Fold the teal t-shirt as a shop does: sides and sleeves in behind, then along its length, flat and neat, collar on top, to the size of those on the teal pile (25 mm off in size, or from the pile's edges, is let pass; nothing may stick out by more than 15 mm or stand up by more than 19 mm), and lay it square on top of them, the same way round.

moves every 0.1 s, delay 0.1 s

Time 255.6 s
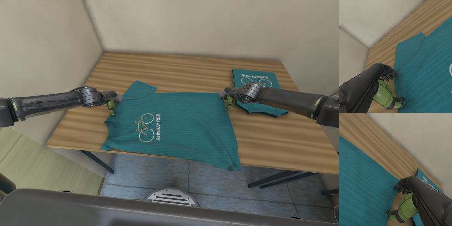C555 R577651368500600501503499600060t515509624i521584625m504584625r488585622l472587609e609567284 L428650364500600502501502400061t515491624i521416625m504416625r488415622l472413609e383567288 E506554

R500505499 L501507499
R500502499
L500500498
hold
hold
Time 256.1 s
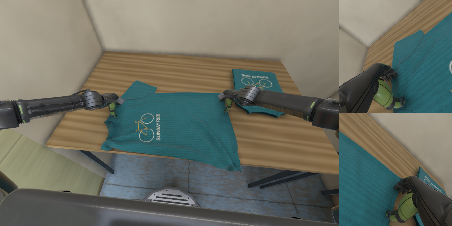C555 R577653368500600501503499600060t515509624i521584625m504584625r488585622l472587609e609568284 L428653364500600502501502400061t515491624i521416625m504416625r488415622l472413609e383569289 E506554

hold
R500501499 L500500499
R500502499 L500501499
R500502499 L500502499
R500502499 L500502499
R500502499 L501502499
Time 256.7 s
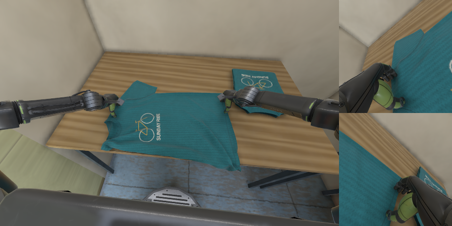C555 R577655369500600501503499600060t515509624i521584625m504584625r488585622l472587609e609569285 L428654364500600502501502400061t515491624i521416625m504416625r488415622l472413609e383569289 E506554

R500502499 L501502500
R500502499 L500502500
R500502498 L500502499
R500502498 L501502498
R501502499 L500503498
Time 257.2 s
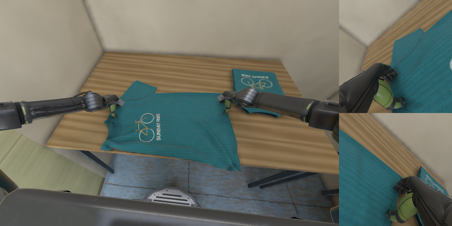C555 R577656369500600501503499600060t515509624i521584625m504584625r488585622l472587609e608570285 L428655364500600502501502400061t515491624i521416625m504416625r488415622l472413609e384570289 E506554

R500503499 L500503499
Rt500500501 Lt500499500
Rm500501500
hold
R501504498t501501500 Lt501499501m500499501
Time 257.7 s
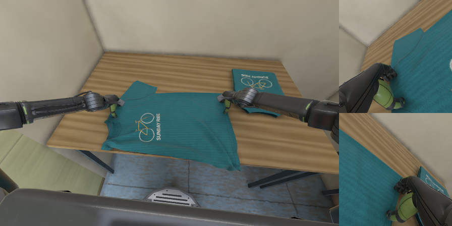C555 R577656369500600501503499600060t514509625i521584625m504584625r488585622l472587609e608570286 L428656365500600502501502400061t515491624i521416625m504416625r488415622l472413609e384570290 E506554

hold
Lt501498501
hold
Lm501499500
Lt501498500
Lt501497500i500503501m500501500r500506500l500507500
R501503499t501501500 L500503498499500500500t501491499i500506500m500503499
R501503499499500500500m500501501 L500503498498500500500t501485498i499509499m500505499r500505500
L500502499t501488499m500505500r500504500l500503500
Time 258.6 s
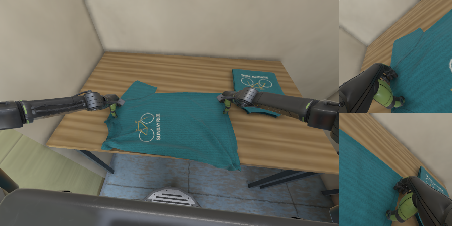C555 R577656369500600501503499600060t515509624i521584625m504584625r488585622l472587609e608570286 L428655365500600500501500400054t515487624i521419625m504417625r488421622l472420609e384570290 E506554

Lt500494500i500506500m500506500r500506500l500505500
L500502498t500499500i500505500m500505500r500507500l500506500
Lt500501500m500504500r500506500l500506500
Lm500503500r500504500l500504500
Lt500502501m500502501r500503500l500503500
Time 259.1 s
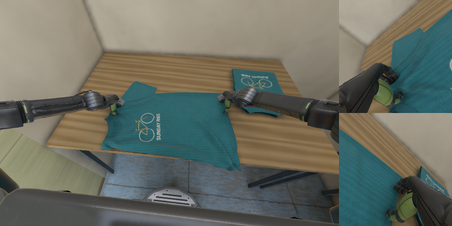C555 R577656369500600501503499600060t515509624i521584625m504584625r488585622l472587609e608570286 L428656365500600500501500400038t515479624i521427625m504426624r488430622l472428609e385570291 E506554

Li500501501
Rm500502501 Lm500501501r500502500l500502500
Rt501506500i500494500m500496500r500495500l500495500 Lt500497500i500504500m500503500r500502500l500502500
Rt500505500m500495500 Lt501483496i500511498m500507499r500502500l500502500
Rt500505500i500494501r500495500l500496500 Lt503467489i500519495m500511497r500502500l500502500
Rt500505500i500495500m500495500r500495500l500496500 L499503498t504461482i499523492m500514496r500503500l500503500
R500503497i500495500m500495500r500495500l500496500 Lt503472486i499518494m500511497r500505500l500505500
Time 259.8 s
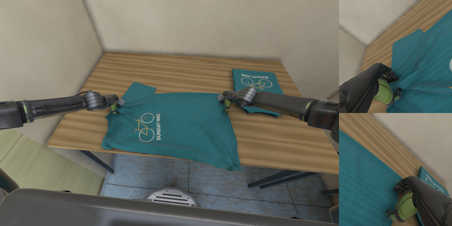C555 R577656369500600501503499600052t515512624i521578625m504580625r488579622l472581609e608570286 L428656365500600500501500400004t517457618i521441622m504436623r488434622l472432609e385570290 E506554

Rt500505500i500495500m500495500r500495500l500496500 L500501498t503479489i500516494m500509498r500505500l500506500
Rt500505500i500495500m500495500r500495500l500496500 L500502498t503478488i500518494m500508498r500505500l500505500
Rt500505500i500495500m500496500r500495500l500496500 Lt503477487i500519493m500509498r500505500l501504500
Rt500505500i500495500m500496500r500495500l500496500 Lt503476487i499520493r500504500l501504500
Rt500505500i500495500m500496500r500495500l500496500 Lt503474486i499521492m501510497r500504500l500504500
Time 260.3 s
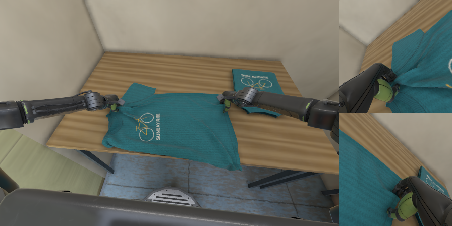C555 R577656369500600500503500600041t515516624i521571625m504572625r488571622l472574609e608570286 L428656365500600500501500400000t518456619i522441624m504442623r488442622l472440609e385570291 E506554

Rt500506500i500495500m500496500r500495500l500495500 Lt503473485i498522491m501510496r500503500l500504500
Rt501506500i500495500m500496501r500495500l500495500 Lt502472484m501511496r500503500
Rt501506500i500495500m500496501r500495500l500495500 L500503498t501471484i495522491l500502500
Rt500507500i499495500m500495500r500495500l500494500 Lt504471483i502524490m500510496r500502500
Rt500507500i499494500m500495500r500495500l500494500 Lt504470483i503524490m500510496r500502500l500502500
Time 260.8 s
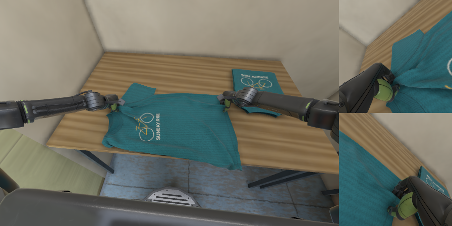C555 R577656369500600500503500600029t515520625i521564626m504566625r488563622l472567609e607570286 L429656365500600500501500400000t517456620i517442625m504444624r488446622l472445609e384570291 E506554

Rt500507500i500494500m500495500r500495500l500494500 L498503498i502525489m501511495r500502500
Rt500508500i500494500m500495500r500495500l501494500 Lt504469482r500502500l500502500
Rt501508500i500494500m500495500r500495500l501494500 Lt503468481i499526488r500502500l500502500
Rt501509499i500493499m500495500r500495500l500494500 L501503498m500512494
R501503499t501509499i500493499m500495500r500495500l500494500
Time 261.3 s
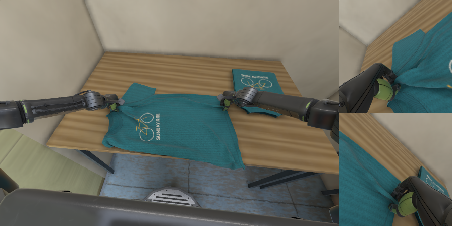C555 R577656369500600500503500600013t514528625i521555626m504558625r488555622l473557610e608570286 L428655365500600501501501400000t519456621i522442626m505445625r488449622l472447609e385570291 E506554

Rt500508499i500494499m500495500r500495500l500494500 L501502498
Rt500507500i500495499m500495500r500495500l500495500 Li498527488r500501500l500501500
R501503498t500502500i500495499m500495500r500496500
Rt500502499m500495500
Rt501513496i499495498m500497498 Lt503467480
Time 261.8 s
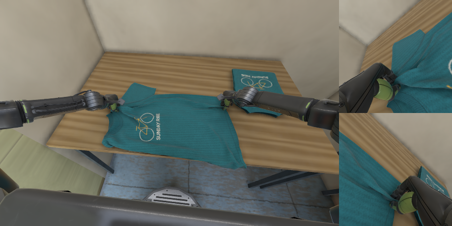C555 R577656369500600500503500600003t515533626i522550626m504551626r488548622l472549610e608570286 L428655365500600500501500400000t518457621i520442626m503446624r488450622l472449609e384570291 E506554

Rt503531488i498487494m500494496 Lm502511495
Rt505545478i497480490m501490494 Lr500501500
Rt507548474i497478488m501489494 L499503498
Rt507547473i497477487 Lt503466480i500527487m500512494
Rt506546473i497475487m500488493 Lm500512494
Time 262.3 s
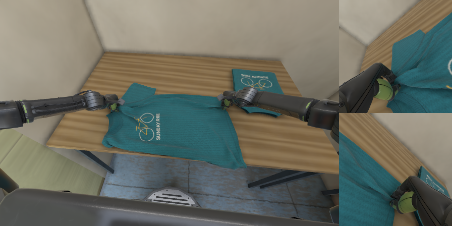C555 R577656369500600500503500600000t516536625i522550626m506550625r488547622l472549610e608570286 L428655365500600500501500400000t518457622i520442626m504446625r487451622l472449609e384570291 E506554

Li499528487l500501500
Lt503466479
hold
Ri497474486 Lr500501500
Lt502465479m502513494
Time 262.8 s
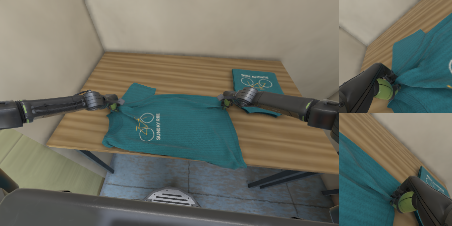C555 R577656369500600500503500600000t515537625i521550626m502548624r488547622l472549610e608570286 L428655365500600500501500400000t519457622i522442626m503446626r487452622l472450609e384570291 E506554

L501502498
Li497529487
L500503498r500501499l500501500
R501504498 Lt502464478i497529486m501513493
Li497529486m501513493
R501503498 L500502498
Li497530486
L500503498t502463477
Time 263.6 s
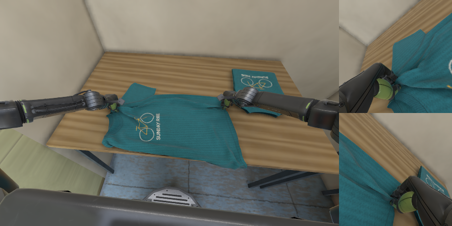C555 R577656369500600500503500600000t515537625i521550626m502548624r488547622l472549610e608570286 L428655365500600500501500400000t519458623i522443627m502448625r487453621l472451609e384570290 E506554

hold
Lm503513493
hold
Lt503462477
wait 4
L500502498
hold
hold
R501500498 L500499498
R501496498 L499495498
R502491499 L499490500i497531485
R502484499 L499484500500501500500
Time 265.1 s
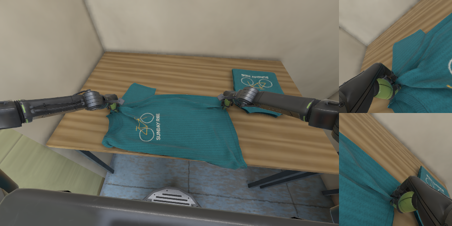C555 R577655368500600500503500600000t515538625i522551626m502548624r488547622l472549610e608569285 L428654364500600500501500400000t519457623i522442627m501448625r487453621l472451609e384569289 E506554

R502478498500499500500 L499480500
R502476498 L498477502
R501472499500499499500 L499473504500501501500
R501469500501499499500 L498469505501501500500
R501465501502499500500 L498466507502501500500
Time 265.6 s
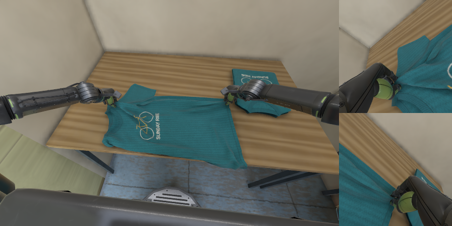C555 R578643368501600500501500600000t515538625i522551626m502548624r488547622l472549610e612562283 L427642366499600500499500400000t519458623i521442627m501448625r487453621l472451609e381563287 E506554

R502463501502499500500 L499464509502502500500
R502462503503499500500 L499462513503502500500e499486501
R502461505503499500500 L499461515503502500500e500486502
R502461505503499500500 L499461517503501500500e502489504
R501460506503499499500 L500461518503501500500e504489507
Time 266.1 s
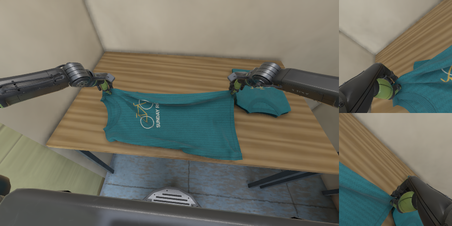C555 R578623371501600505500495600000t515538625i522551626m502548624r488547622l472549610e615553280 L426623373500600505496505400000t519457623i521442627m501449625r487453621l472451609e380557287 E506554

R501461506503499499500 L501462517503502500500e504488507
R501462506503499500500 L500461516503501500500
R502461506504499500500 L500461516504501499500
R501461507505500499500 L501461515505501499500
R501461507505500499500 L501461515505501500500
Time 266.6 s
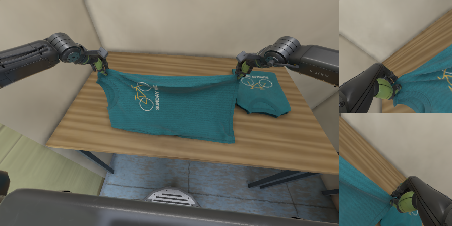C555 R579602375502599512498488599000t515538624i522551626m502548624r488547622l472549610e616545278 L426602383501599511494511401000t519457623i522442627m501449625r487453621l472451609e382551290 E506554

R500462507505500500500 L501461515505501500500
R501461509505501500500e496484501 L501462515506501500500
R501462509505501500500 L501462514506501500500
R500461509506501500500 L501461515505501500500e509487509
R500461509506501499500 L502461515506501500500e510486510
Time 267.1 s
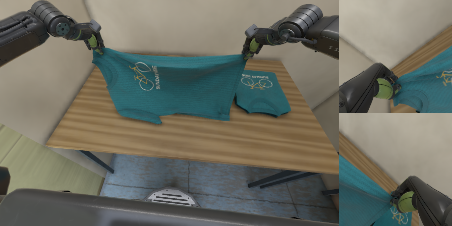C555 R579581381503598521499479598000t515538624i522551626m502548624r488547622l472549610e614538278 L427581392502598521492521403000t519457623i522442627m501449625r487453621l472451609e385546293 E506554

R501462510505501499500 L502461515506501500500
R501463510505501500500 L502462515505501500500
R501462511506501500500 L502462515506501499500
R501462511506500499500 L502462515506501499500
R502462511506500499500 L502462515506501500500
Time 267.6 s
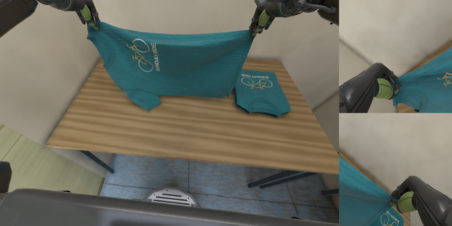C555 R580561387504595531500469595000t515538624i522551626m502548624r488547622l472549610e611532281 L428561402503595531490531405000t519457623i522442627m501449625r487453621l472451609e391540298 E506554

R502462511507501500500 L502461516507501500500
R501463511508501500500 L503463515508500499500e515487510
R501464512508501500500 L503464515508500499500
R502467511507501500500t506543474 L502467514507500500500
R502469511507501500500 L502469513507500500500
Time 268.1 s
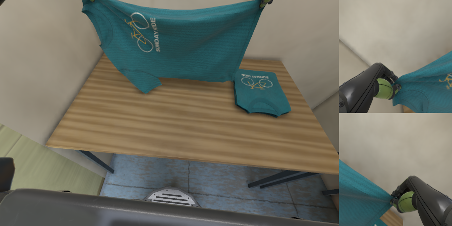C555 R580543394505591542501458591000t515539624i522552626m502548624r488547622l472549610e607528283 L429543410505591542490542410000t519457623i522442627m501449625r487453621l472451609e397534302 E506554

R501472510507501500500 L502472512506500499500
R501474509506501499500 L502474511506500499500
R501478507505501499500 L502477509505500500500
R501480506504500500500 L501480507504500500500
R501484506504500500500 L501483505504499500500
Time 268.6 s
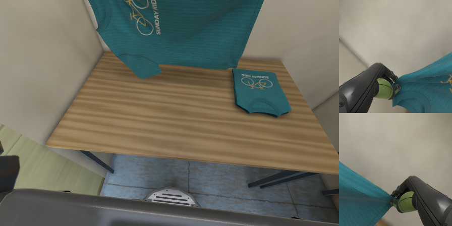C555 R581527401507585552502448585000t515539624i522552626m502548624r488547622l472549610e600523286 L430527419506586551490552415000t519457623i522442627m501449625r487453621l472451609e407529307 E506554

R501487504503501500500 L501486504504499500500
R501490502502501500500 L501489503
R500491501502500500500 L501492502
R500495500 L501495500501500500500
hold
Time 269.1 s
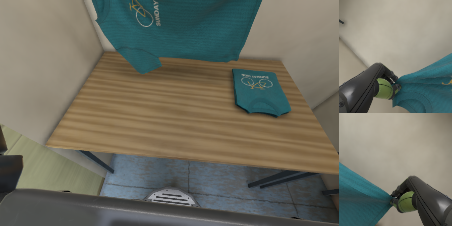C555 R581522404507583555502444583000t515539624i522552626m502548624r488547622l472549610e597522288 L430522422505584555490555417000t519457623i522442627m501449625r487453621l472451609e411528308 E506554

hold
hold
hold
hold
L501499497
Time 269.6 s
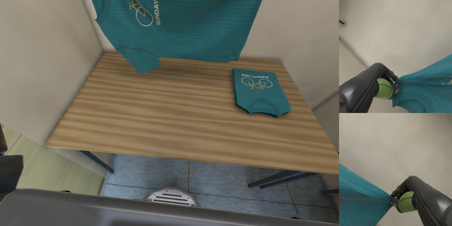C555 R581522404507583555502444583000t515539624i522552626m502548624r488547622l472549610e598522288 L430522422505583555491555417000t519457623i522442627m501449625r487453621l472451609e410528308 E506554

hold
hold
hold
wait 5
B501500500
B506500500
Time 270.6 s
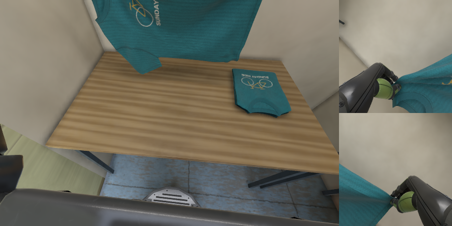C555 R581522404507583555502444583000t515539624i522552626m502548624r488547622l472549610e598522288 L430522421505583555491555417000t519457623i522442627m501449625r487453621l472451609e410528308 E506554

L501499498 B515500500
B525500500
R501502503 B534500500
B541500500
B544500501
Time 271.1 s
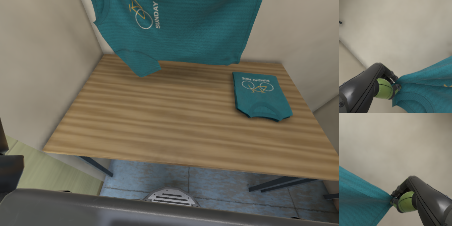C555 R582522405507583556502444583000t515539624i522552626m502548624r488547622l472549610e597523292 L431522422505583555491556417000t519457623i522442627m501449625r487453621l472451609e411528312 E506554

B546500501
B546500500
B542500500
B537500500
B532500500
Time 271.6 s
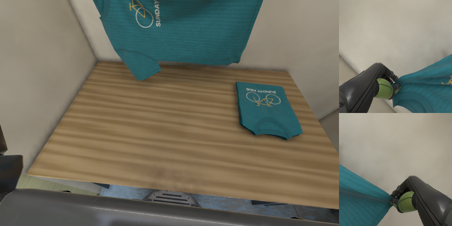C555 R581522404507583555502445583000t515539624i522552626m502548624r488547622l472549610e598522288 L430522421505583555491555417000t519457623i522442627m501449625r487453621l472451609e410528309 E506554

B524500500
B515500501
hold
hold
hold
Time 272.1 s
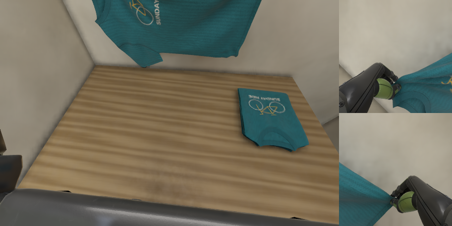C555 R581522403507583555502445583000t515539624i522552626m502548624r488547622l472549610e598522285 L430522420505583555491555417000t519457623i522442627m501449625r487453621l472451609e409528306 E506554

hold
hold
hold
hold
hold
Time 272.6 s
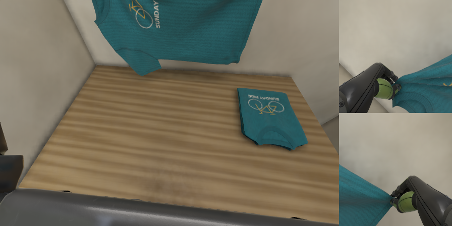C555 R582522404507583555502445583000t515539624i522552626m502548624r488547622l472549610e597522288 L431522422505583555490555417000t519457623i522442627m501449625r487453621l472451609e410528308 E506554

hold
hold
R500499498 L501499498
R500501499 L501501499
R501504500 L501503499
